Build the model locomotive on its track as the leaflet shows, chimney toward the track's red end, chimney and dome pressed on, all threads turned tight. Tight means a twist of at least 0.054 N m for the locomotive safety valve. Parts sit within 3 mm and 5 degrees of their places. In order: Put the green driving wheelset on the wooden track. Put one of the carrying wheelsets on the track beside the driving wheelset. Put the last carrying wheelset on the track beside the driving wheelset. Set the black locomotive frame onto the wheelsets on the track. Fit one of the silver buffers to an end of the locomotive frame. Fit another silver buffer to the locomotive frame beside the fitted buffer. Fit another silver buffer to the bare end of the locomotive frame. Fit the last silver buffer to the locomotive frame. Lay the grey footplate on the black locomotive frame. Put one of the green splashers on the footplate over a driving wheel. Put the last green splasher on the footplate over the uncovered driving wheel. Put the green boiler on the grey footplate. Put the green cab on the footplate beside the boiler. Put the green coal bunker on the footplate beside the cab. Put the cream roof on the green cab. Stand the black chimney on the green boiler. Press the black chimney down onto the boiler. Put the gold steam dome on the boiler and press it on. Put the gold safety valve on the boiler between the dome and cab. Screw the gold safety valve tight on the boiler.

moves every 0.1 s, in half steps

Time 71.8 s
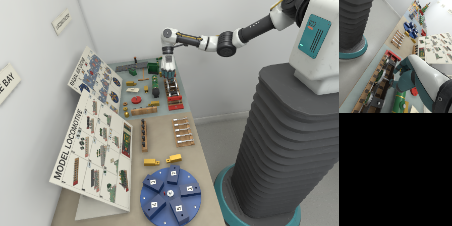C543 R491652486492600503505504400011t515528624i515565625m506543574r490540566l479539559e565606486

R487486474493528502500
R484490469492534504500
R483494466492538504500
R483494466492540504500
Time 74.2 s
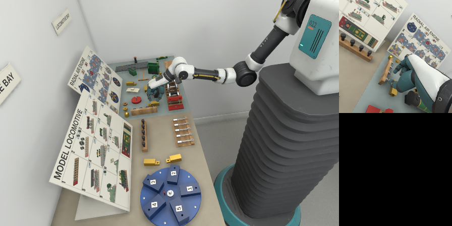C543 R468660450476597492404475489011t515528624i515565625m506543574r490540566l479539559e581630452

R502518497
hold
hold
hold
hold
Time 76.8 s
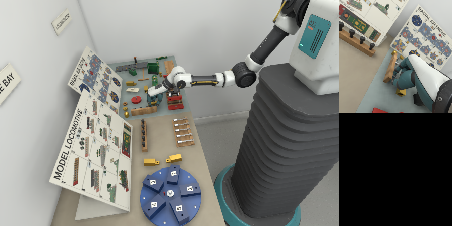C543 R465670450475597492404474489001t515535624i516557626m506544570r490540562l479539556e580630450

Rm500500497r500500497l500500498
hold
R502496501m500500497r500501497l500501498
R501496511
R500494523
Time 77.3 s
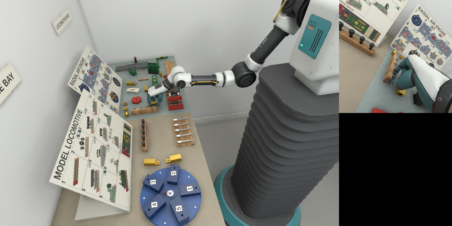C543 R465670451475597492404474489001t515535624i516557626m506544566r490541558l479540553e580630451

R500488523m500501498r500501499l500501499
R500478516
R499462507
R502450501t501507498m500500499r499501499
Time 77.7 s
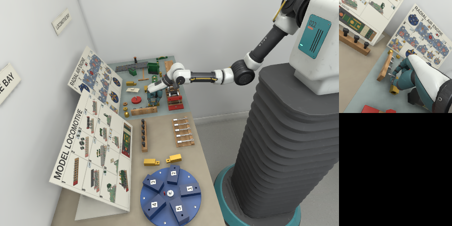C543 R465667454475597492404474489001t515534624i516557626m506545564r490541558l478541552e579629454

R503448500
R504452501
R505456509
R509460520501500498500
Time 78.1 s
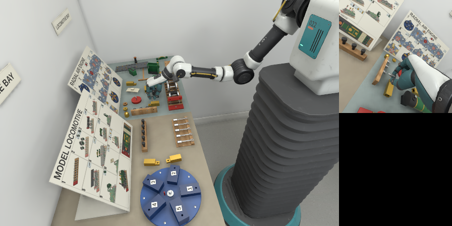C543 R465658455475597492404474489001t515534624i516557626m506545564r490542557l478541552e579629456

R515464532
R520468542501500496500
R527466560501500493500
R534464579503500490500
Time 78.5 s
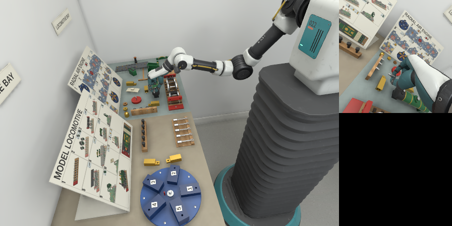C543 R468651464478597493403477489001t515534624i516557626m506545564r490542557l478541552e580627466

R540464594503500490500
R542470598503498490500
R539478590503498490500
R533486575502500491500
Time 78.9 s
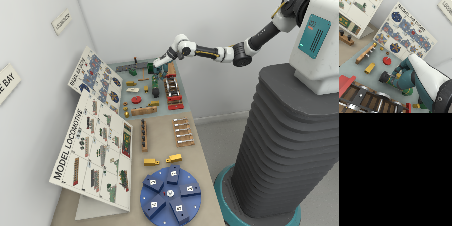C543 R476646484485599495402484488001t515534624i516557626m506545564r490542557l478541552e585620486

R525492558501500493500
R523496552502500494500
R525500561503500492500
R533506577503500492500
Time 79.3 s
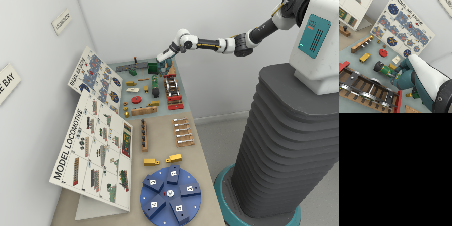C543 R481646496490599497401489488001t515534624i516557626m506545564r490542557l478541552e589613497

R540514594503500490500
R541522599503500490500
R539526592503500490500t502507498
R533526575502500491500t502508498i501492497l500500499
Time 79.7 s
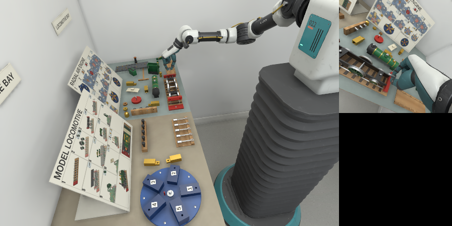C543 R489651516497600498401497488001t515534624i516557626m506545564r490542557l478541552e594603508

R523522554502500494500t502507498i501493497
R516520538502500497500
R511532524i501494498r500501500
R510544516501500498500
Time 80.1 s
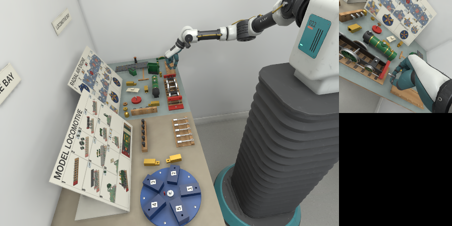C543 R493656525500600500401500488001t516534624i516557625m506545564r490542557l478541551e594601509

R505546507
R502534501501500498500
R500518497
hold
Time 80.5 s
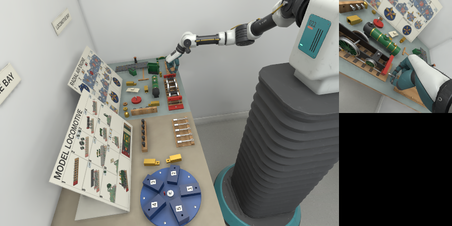C543 R493664526501600500401501487001t516534624i516557625m506545564r490543557l478541551e592605506

hold
hold
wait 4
R502496497
R502498491499502502500
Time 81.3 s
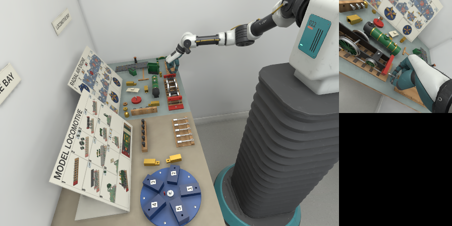C543 R493665526501600500401501488001t516534624i516557625m506545564r490543557l478541551e592605505

R502498488
R503498487499502502500
R501496486
R503496487
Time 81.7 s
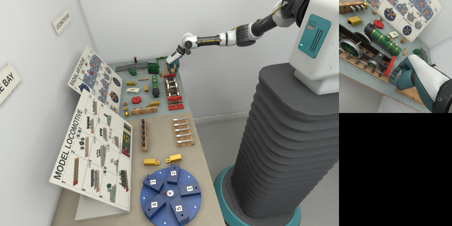C543 R494665524500600499401500489001t516534624i516557625m506545564r490543557l478541551e594605506

R502496488
R503496490
R502496488
R502496488
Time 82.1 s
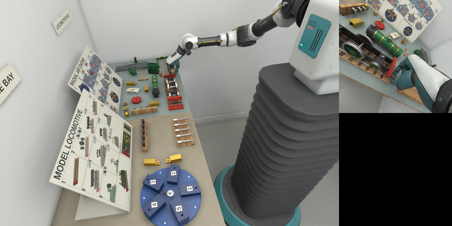C543 R494665523500600499401500489001t516534624i516557625m506545564r490543557l478541551e595606505

R502496491
hold
hold
hold
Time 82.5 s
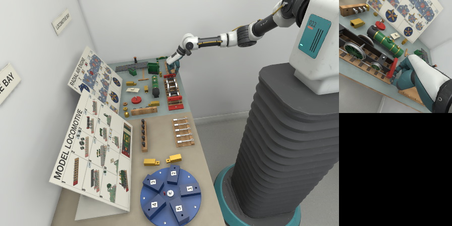C543 R494665522500600499401500489001t516534624i516557625m506545564r490543557l478541551e595606505

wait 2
Rt500503499i500496499
Rt501500500i500499500
Rt500498500i500502500
Rt500496500i500504500
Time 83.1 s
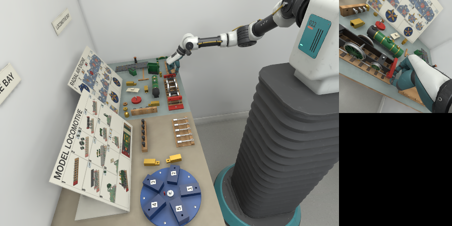C543 R494665522500600499401500489004t516533624i516558626m506545564r490543557l478541551e595606505

Rt499494500i499507500m500500502r500500502l500499501
Ri499507500m500498504r500498503l501497503
Rt499498500i499504500m500497505r500499503l501498505
Rm500498505r500497504l501499503
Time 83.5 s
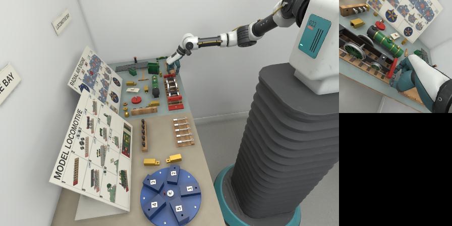C543 R494665522500600499401500489010t515528624i515565626m507542568r490541560l479539555e595606505

Rm500499504r500498504l500500502
Rr500498504l500501503
R501486496m500500502r500500502
R501464496m500501502r500500502l500501503
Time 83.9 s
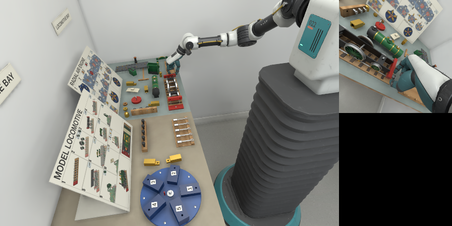C543 R494663521500600499401500489010t515528624i515565626m507542571r490539564l478540558e595606506

R501450498
R501452498r500501502
R501454493m500501502l501499501
R497450485
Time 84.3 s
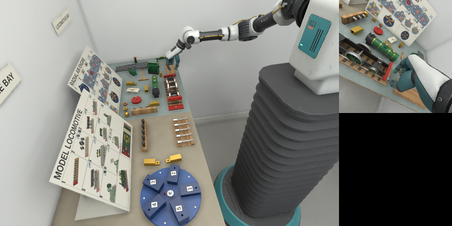C543 R494654521500600499401500489010t515528624i515565626m507543573r490540566l479539560e596600510

R490452474499500502500
R485462465498500503500
R481474459499500504500
R481484457499500504500
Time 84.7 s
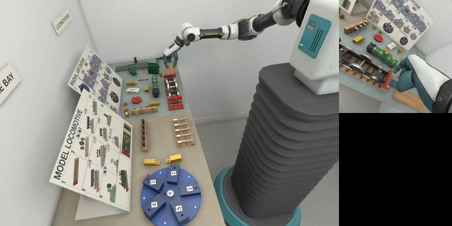C543 R490647514497600498401497489011t515528624i515565626m507543574r490540566l479539560e596600510

R477486446499500504500
R469488429498500506500
R462488413498500509500
R455490403497500510500
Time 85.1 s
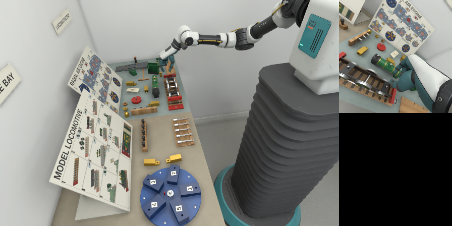C543 R484646500493600497401492489011t515528624i515565626m507543574r490540566l479539560e591609502

R457492407498500509500
R466494421499500507500
R473496438499500507500
R477498446499500507500
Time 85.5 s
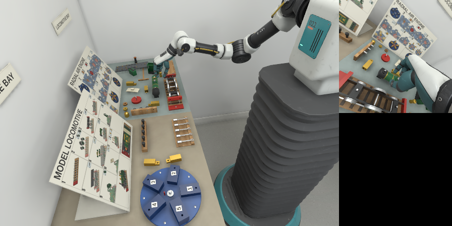C543 R476645485487599496401487489011t515528624i515565626m507543574r490540566l479539560e584618487

R473500438498500506500
R466504421498500509500
R458508408498500509500
R456514401498500509500
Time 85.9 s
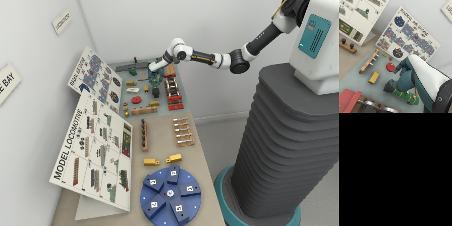C543 R469647469482598494402482490011t515528624i515565626m507543574r490540566l479539560e579624472

R461516410498500509500
R471518431499500507500
R479516450499500507500
R484518459
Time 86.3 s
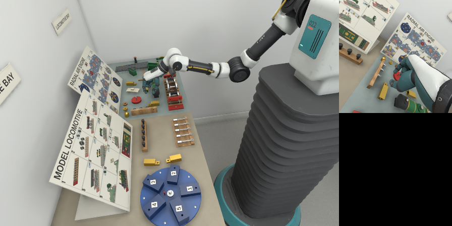C543 R462651455478597493403477490011t515528624i515565626m507543574r490540566l479539560e574626457

R486526463499500504500
R486542466499500504500
R490548471
R495542483
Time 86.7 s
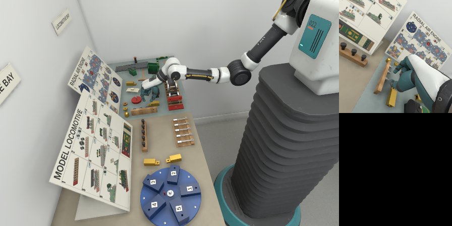C543 R459660449476597493404475490011t515528624i515565626m507543574r490540566l479539560e573627450

R501526493
R502512497
hold
hold
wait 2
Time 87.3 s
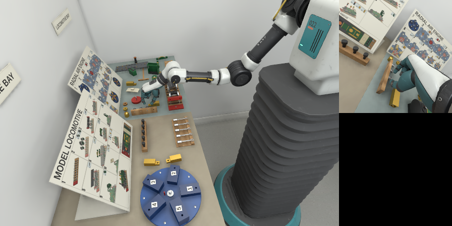C543 R459663449476597493404475490011t515528624i515565626m507543574r490540566l479539560e573627449

R496514499
R490532500500500503500
R488538498
R491530498
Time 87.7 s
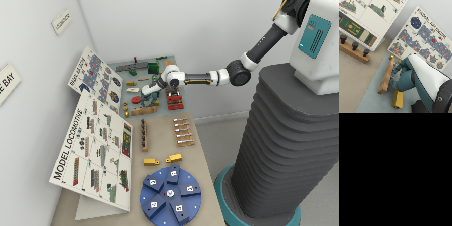C543 R457668449475597493404474490011t515528624i515565626m507543574r490540566l479539560e572626448

R497514498499500502500
hold
hold
Rt500505500i500495500
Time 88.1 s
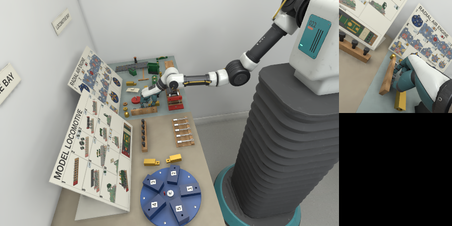C543 R457670449474596492404474490011t515528624i515565626m507543574r490540566l479539560e571626448

hold
Ri501494500
Rt500504500i501494500
Rt500504500i501494500
